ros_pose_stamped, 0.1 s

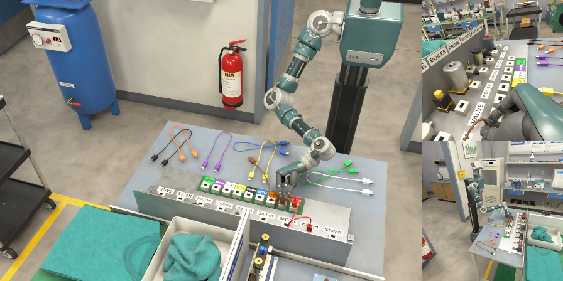R 629 -174 865, 70 -1 -71, -2 -100 0, 0, tips 18 36 125, 17 51 125, 6 45 63, -10 42 56, -22 42 51. Base. Camera 1562 -63 2003, -68 -27 -68, -33 94 -5
pose: {position: {x: 0.6288, y: -0.1737, z: 0.8648}, orientation: {x: 0.926, y: -0.011, z: 0.378, w: 0.002}}
gripper: {position: 0.0000}
thumb: {thumb_x: 0.0184, thumb_y: 0.0356, thumb_z: 0.1252}
index: {index_x: 0.0169, index_y: 0.0508, index_z: 0.1254}
middle: {middle_x: 0.0064, middle_y: 0.0448, middle_z: 0.0630}
ring: {ring_x: -0.0104, ring_y: 0.0418, ring_z: 0.0561}
little: {little_x: -0.0220, little_y: 0.0421, little_z: 0.0513}
base: {forward: 0.0000, left: 0.0000, turn_left: 0.000}

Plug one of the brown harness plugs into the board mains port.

pose: {position: {x: 0.6235, y: -0.1705, z: 0.8441}, orientation: {x: 0.933, y: -0.009, z: 0.361, w: 0.001}}
gripper: {position: 0.0006}
thumb: {thumb_x: 0.0164, thumb_y: 0.0527, thumb_z: 0.1196}
index: {index_x: 0.0199, index_y: 0.0344, index_z: 0.1183}
middle: {middle_x: 0.0064, middle_y: 0.0448, middle_z: 0.0629}
ring: {ring_x: -0.0105, ring_y: 0.0417, ring_z: 0.0564}
little: {little_x: -0.0216, little_y: 0.0421, little_z: 0.0512}
